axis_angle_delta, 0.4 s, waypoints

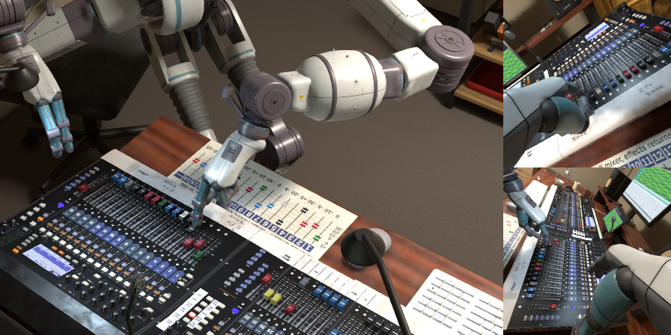R 361 -566 274, 0 0 -100, 100 0 0, 119, tips 21 -14 152, 30 130 154, 6 130 155. L 578 -291 95, 0 1 -100, -40 91 1, 0, tips 44 -96 117, 40 -136 149, 7 -50 80. Camera 1659 -816 1378, -63 34 -70, 49 87 -2

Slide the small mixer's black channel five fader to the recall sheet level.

right position: 0.0 0.1 0.1; thumb: 0.0 0.0 0.0; index: 0.0 0.0 0.0
left position: -2.6 2.2 0.7; rotation: -0.83 -0.56 0.04 0.3; thumb: 0.0 0.0 0.0; index: 0.0 -0.1 0.0; middle: 0.0 0.0 0.0
